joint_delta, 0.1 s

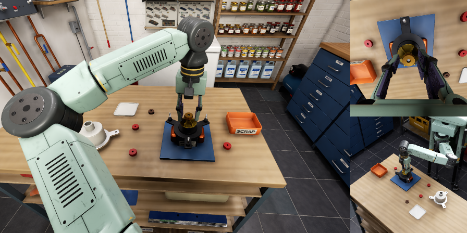R joints -37 107 68 106 66 105 126, 632 -147 133, -1 0 -100, 37 93 0, 42. Torso joints 595. Base. Camera 239 -17 474, 75 -16 -65, -21 -98 0

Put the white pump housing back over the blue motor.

R503510486484494512515500 B500500500
